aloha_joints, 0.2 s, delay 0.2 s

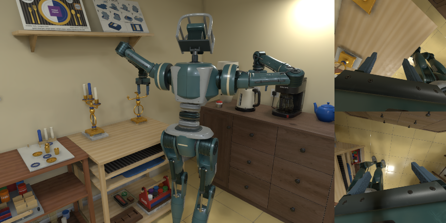R joints 114 84 -88 129 -71 108 -131, 300 -335 409, 0 0 -100, 0 -100 0, 110. L joints 29 132 -51 122 -64 62 -4, 233 500 327, -1 0 -100, -3 -100 0, 70. Torso joints 479. Base. Camera -1277 -456 696, 86 42 -28, 44 -90 -2
[0.510, 2.296, -0.887, 2.133, -1.119, 1.079, -0.069, 0.64, 1.998, 1.463, -1.539, 2.255, -1.231, 1.887, -2.295, 1.00, 0.479, 0.000, 0.000, 0.000]

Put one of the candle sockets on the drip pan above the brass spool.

[0.513, 2.298, -0.890, 2.134, -1.119, 1.078, -0.071, 0.64, 2.000, 1.465, -1.537, 2.257, -1.231, 1.888, -2.293, 1.00, 0.479, -0.098, 0.049, 0.051]
